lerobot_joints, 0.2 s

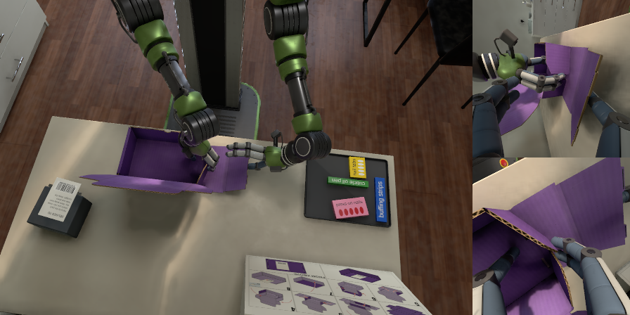R joints -36 21 60 -11 -99 -31, 488 80 38, 13 30 -95, 37 87 32, 52, tips 0 -59 146, 12 8 147, -12 12 146. L joints 20 9 68 31 -88 -112, 480 169 84, 3 -96 -29, -1 29 -96, 100, tips 0 59 145, 12 -57 147, -12 -58 147. Torso joints 758. Base. Camera 879 194 1034, -39 -3 -92, -12 99 2
{"right_j1.pos": -36.2, "right_j2.pos": 20.8, "right_j3.pos": 60.4, "right_j4.pos": -11.1, "right_j5.pos": -99.0, "right_j6.pos": -31.0, "right_grip.pos": 42, "right_thumb_x.pos": 0.0, "right_thumb_y.pos": -59.1, "right_thumb_z.pos": 145.5, "right_index_x.pos": 11.5, "right_index_y.pos": 8.4, "right_index_z.pos": 147.1, "right_middle_x.pos": -11.5, "right_middle_y.pos": 12.3, "right_middle_z.pos": 146.2, "left_j1.pos": 19.7, "left_j2.pos": 8.7, "left_j3.pos": 67.5, "left_j4.pos": 31.3, "left_j5.pos": -87.7, "left_j6.pos": -112.4, "left_grip.pos": 79, "left_thumb_x.pos": 0.0, "left_thumb_y.pos": 59.2, "left_thumb_z.pos": 145.3, "left_index_x.pos": 11.5, "left_index_y.pos": -57.4, "left_index_z.pos": 146.6, "left_middle_x.pos": -11.5, "left_middle_y.pos": -57.7, "left_middle_z.pos": 146.7, "t1.pos": 757.7, "forward.pos": 0.0, "left.pos": 0.0, "turn_left.pos": 0.0}

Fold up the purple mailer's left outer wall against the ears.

{"right_j1.pos": -35.9, "right_j2.pos": 20.5, "right_j3.pos": 59.3, "right_j4.pos": -10.4, "right_j5.pos": -96.8, "right_j6.pos": -30.8, "right_grip.pos": 41, "right_thumb_x.pos": 0.0, "right_thumb_y.pos": -59.4, "right_thumb_z.pos": 145.9, "right_index_x.pos": 11.5, "right_index_y.pos": 7.7, "right_index_z.pos": 146.6, "right_middle_x.pos": -11.5, "right_middle_y.pos": 12.6, "right_middle_z.pos": 146.3, "left_j1.pos": 18.4, "left_j2.pos": 9.5, "left_j3.pos": 64.6, "left_j4.pos": 32.2, "left_j5.pos": -85.9, "left_j6.pos": -112.8, "left_grip.pos": 79, "left_thumb_x.pos": 0.0, "left_thumb_y.pos": 58.5, "left_thumb_z.pos": 145.1, "left_index_x.pos": 11.5, "left_index_y.pos": -57.7, "left_index_z.pos": 146.5, "left_middle_x.pos": -11.5, "left_middle_y.pos": -57.6, "left_middle_z.pos": 146.5, "t1.pos": 756.7, "forward.pos": 0.0, "left.pos": 0.0, "turn_left.pos": 0.0}
